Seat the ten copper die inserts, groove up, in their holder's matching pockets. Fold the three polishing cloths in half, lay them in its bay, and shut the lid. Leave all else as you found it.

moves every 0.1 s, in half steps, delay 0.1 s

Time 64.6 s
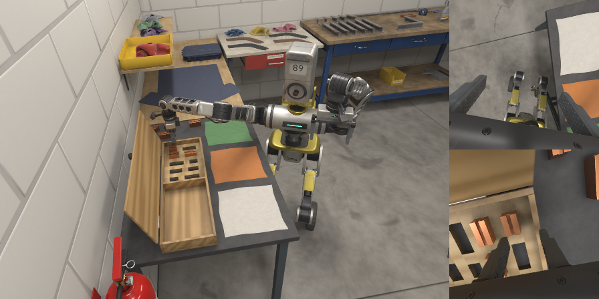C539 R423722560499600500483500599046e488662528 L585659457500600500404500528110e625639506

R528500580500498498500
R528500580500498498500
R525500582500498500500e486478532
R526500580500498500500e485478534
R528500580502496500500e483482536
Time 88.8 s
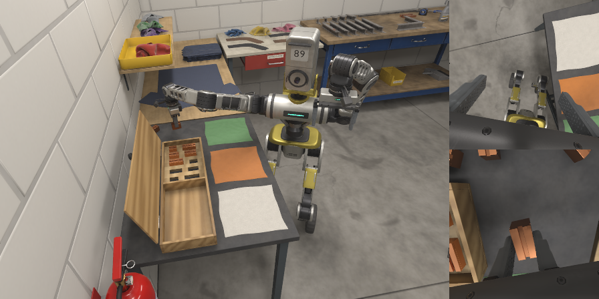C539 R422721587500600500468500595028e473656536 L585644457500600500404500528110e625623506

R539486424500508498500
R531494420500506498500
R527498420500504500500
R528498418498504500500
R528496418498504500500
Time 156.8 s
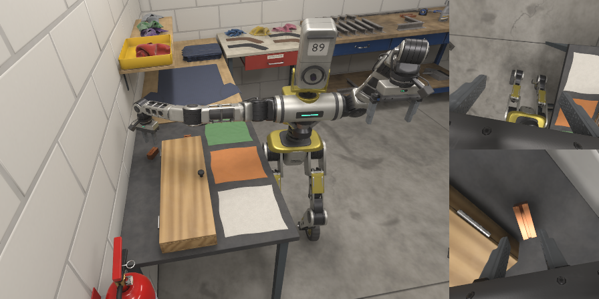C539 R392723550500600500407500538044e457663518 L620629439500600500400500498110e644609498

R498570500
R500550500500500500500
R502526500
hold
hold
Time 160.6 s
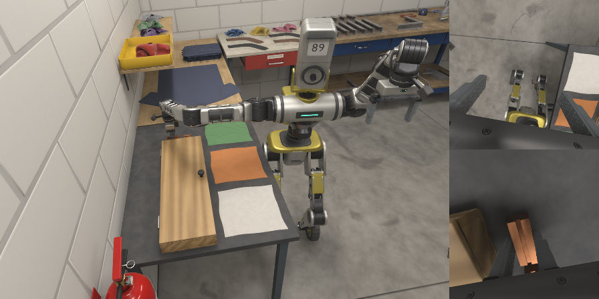C539 R416737576500600500485500599028e457665519 L620629439500600500400500498110e644609498

R500502500
hold
hold
hold
R500500500500500500510
R500500500500500500508
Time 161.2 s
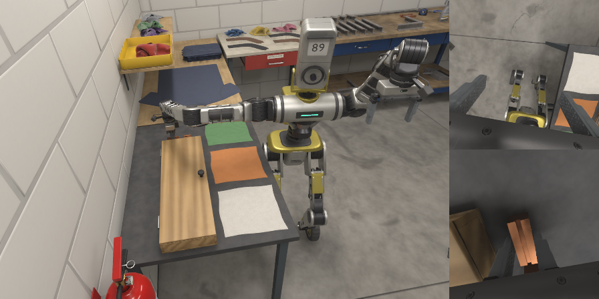C539 R416738576500600500485500599028e456665519 L620629439500600500400500498110e644609498

hold
hold
hold
hold
hold
hold
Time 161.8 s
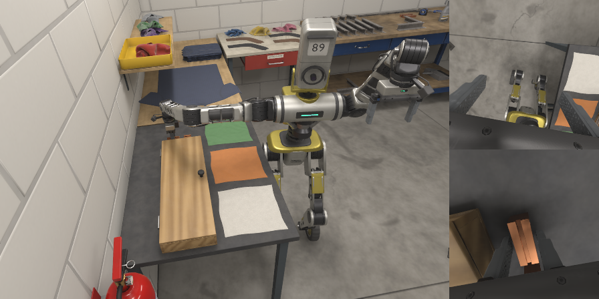C539 R416738576500600500485500599036e456665520 L620629439500600500400500498110e644609498

hold
R500484500
R500462500500500500510
R502438498
R505424493
R509420485e508482479
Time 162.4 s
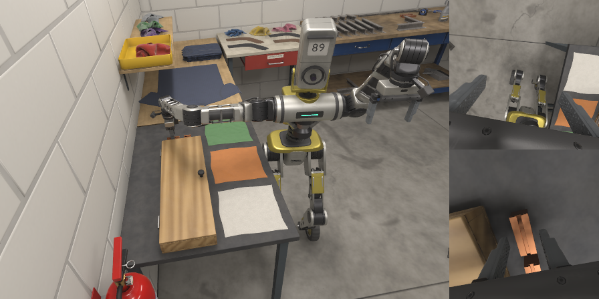C539 R416731576500600500485500599046e457664518 L620629439500600500400500498110e644609498

R514428478
R524452458497498504500
R534476439497496506500
R540490428499496508500
R542496427499496508500
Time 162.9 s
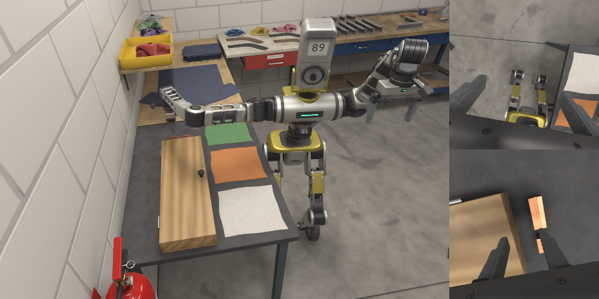C539 R422715565497600499483501599046e464658502 L620629439500600500400500498110e643609498

R543498425499496508500
R543498425499496506500
R541496424497496506500
R541496424497496507500
R543496425499496508500
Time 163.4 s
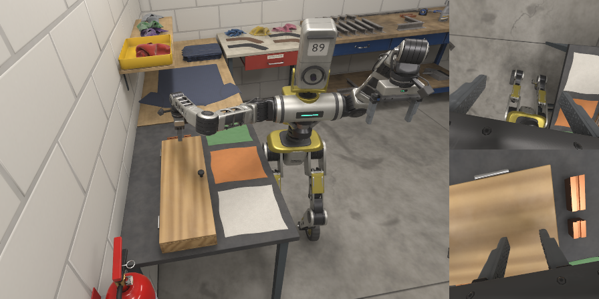C539 R433714547490599497480500598046e476654487 L620629439500600500400500498110e643609498

R543496425499496506500
R540496426497496506500
R542496427497494507500
R543496425497496507500
R541496422499496508500
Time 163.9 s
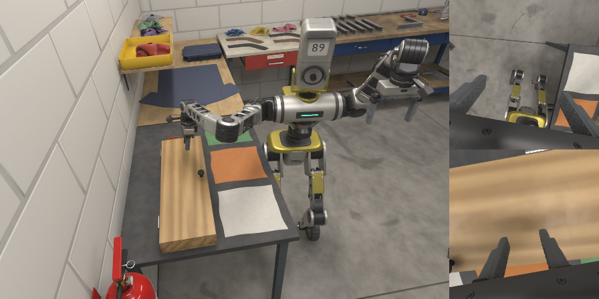C539 R444713526483598495476501597046e497654471 L620629439500600500400500498110e643609498

R541496424499496506500
R543496425497496506500
R543496425497496507500
R543496425497496507500
R543498425499494508500
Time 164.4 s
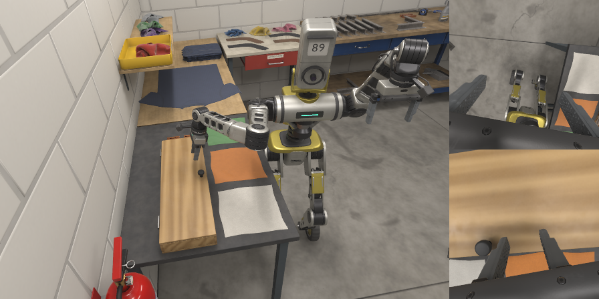C539 R455712505476597493472500596046e524657463 L620629439500600500400500498110e643609498

R538502430499496506500
R521522445497498504500
R503544464497498504500
R491550482
R489540492e493518497
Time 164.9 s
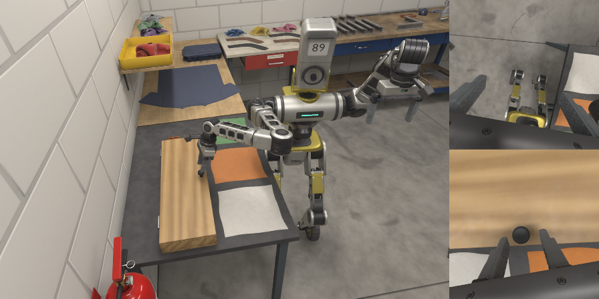C539 R462716489471595491470500595046e544664464 L620629439500600500400500498110e643609498

R493522497
hold
hold
hold
R500500502500500500494
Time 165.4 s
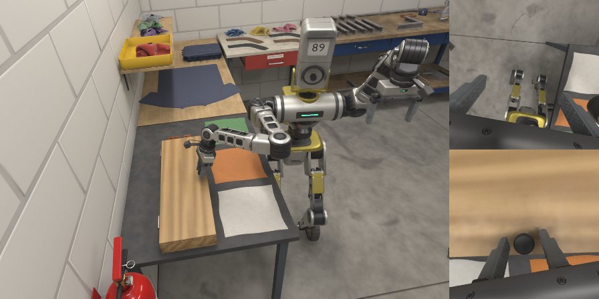C539 R461722488470595490469500595046e542667463 L620629439500600500400500498110e644609498

hold
R500500500500500500494
hold
R500500500500500500494
hold
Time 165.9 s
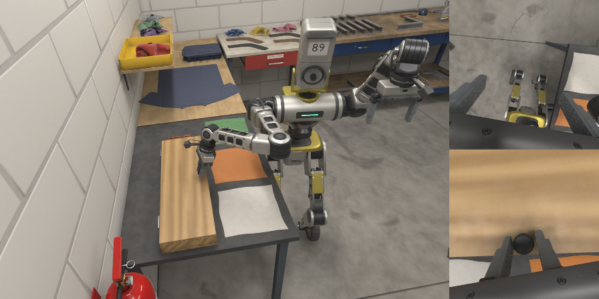C539 R461722488471595490469500595030e542667463 L620629439500600500400500498110e644609498

R500500502500500500494
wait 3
R500494502
R498488502500500498500
R496480501
R496474501498500500500
R492468500498500500500
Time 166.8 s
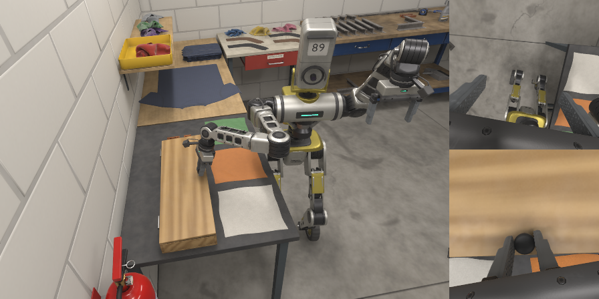C539 R460720488472596490469501595030e541666463 L620629439500600500400500498110e644609498

R490464500498500498500
R486458499496500497500
R482454499496502499500
R478450498496502499500
R474448497496502497500
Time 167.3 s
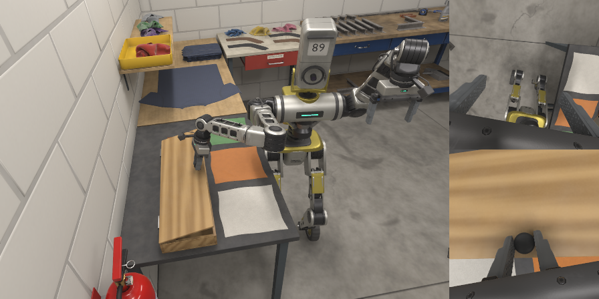C539 R457710487475596488470504595030e537659463 L620629439500600500400500498110e644609498

R470450496496502497500
R466450496496502497500
R462452495496502499500
R460456495496502499500
R458460494496502497500
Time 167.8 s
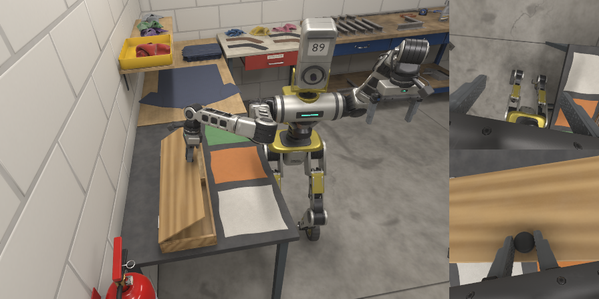C539 R450697486479597485472509596030e528651465 L620629439500600500400500498110e644609498

R456462494498502498500
R452464493498504498500
R450466493496504497500
R449470492
R449474492498504500500e456480518
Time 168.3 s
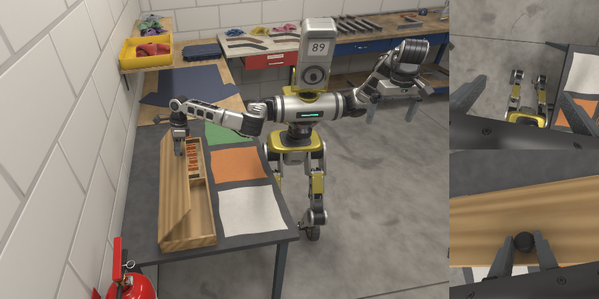C539 R439688484484597483475512596030e516645468 L620629439500600500400500498110e644609498

R447478492498504498500
R447480492498504498500
R445484492498504498500
R445488492498504498500
R443492491498504498500
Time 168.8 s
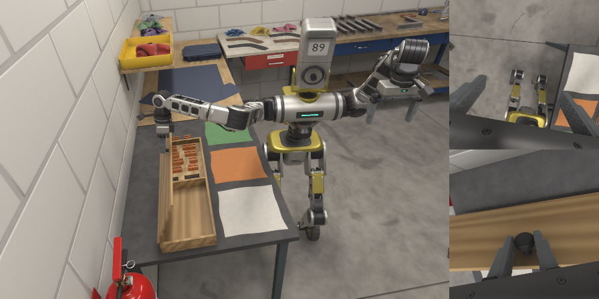C539 R425682482486598483479514597030e503641474 L620629439500600500400500498110e644609498

R443494491498504498500
R443498491498506498500
R443500491
R447504492500504498500
R450506493500504498500
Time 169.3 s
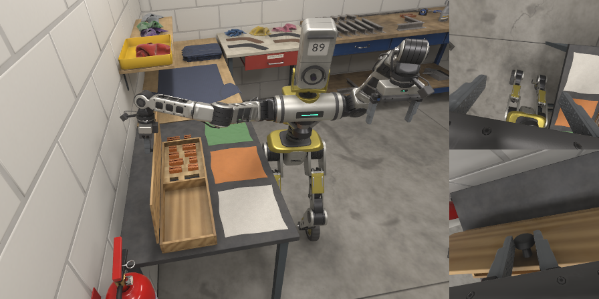C539 R411681480489598482483516597030e489642481 L620629439500600500400500498110e644609498

R456508494500504498500
R460510495500504498500
R464510495
R468510496500502498500
R472510497500502498500
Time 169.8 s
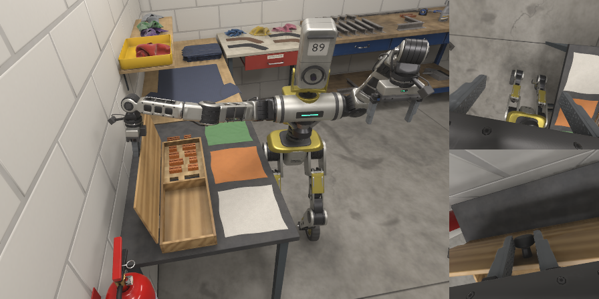C539 R400683478491598484487515598030e476645491 L620629439500600500400500498110e644609498

R476508498
R482508499500502500500
R486506499
R488504500
R490504500500500498500
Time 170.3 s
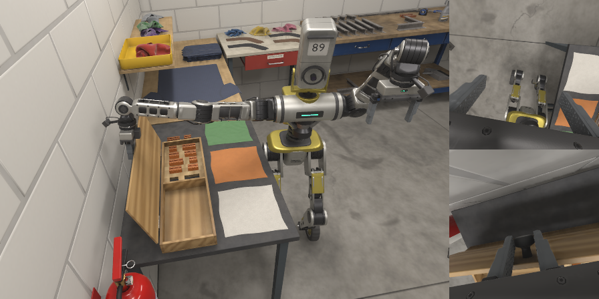C539 R395685478491598484489515598030e469648499 L620629439500600500400500498110e644609498

R492504500
hold
R496502501
hold
hold
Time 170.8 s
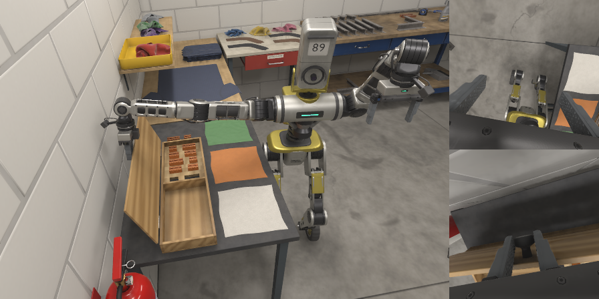C539 R394685477493598484489515598030e465649505 L621629439500600500400500498110e644609498

R498502500500500500500
hold
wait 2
R498502500500500500515
hold
hold
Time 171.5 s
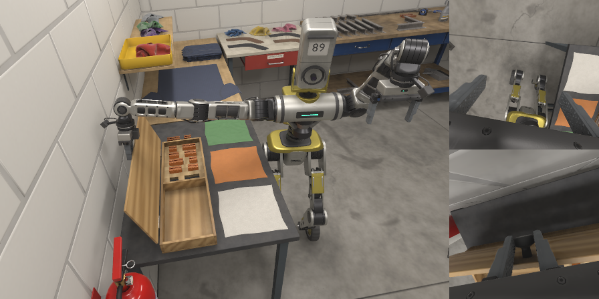C539 R394685477493598484489515598035e465650505 L620629439500600500400500498110e644609498

R500498500
hold
hold
hold
R500492500500500502500
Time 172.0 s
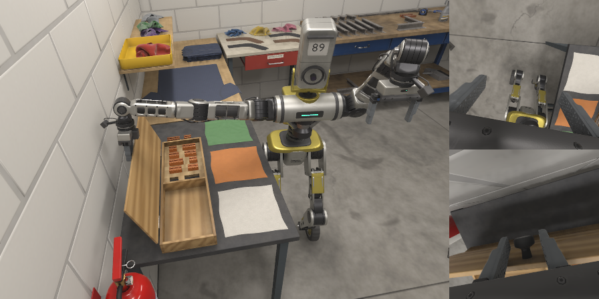C539 R394685478493598484489515598045e465650505 L620629439500600500400500498110e644609498

R500484502
R499472504500502502500
R500464508500502502500
R505460507499502504500
R507460505499500504500
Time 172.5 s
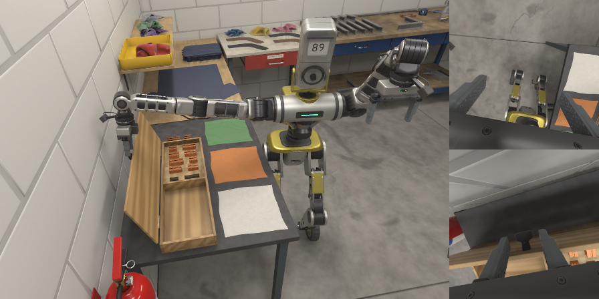C539 R394679479491598484489515598045e464647508 L620629439500600500400500498110e644609498

R511462506501500506500
R516468513
R524474513501500504500
R530484516501500504500
R536494517
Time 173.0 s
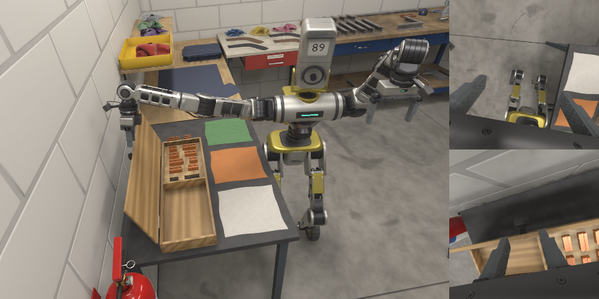C539 R399670482486598484489514598045e475640496 L620629439500600500400500498110e644609498

R537500519504500499500e540488461
R539502522505498497500
R539502522505498497500
R539502520
R537502517505500497500
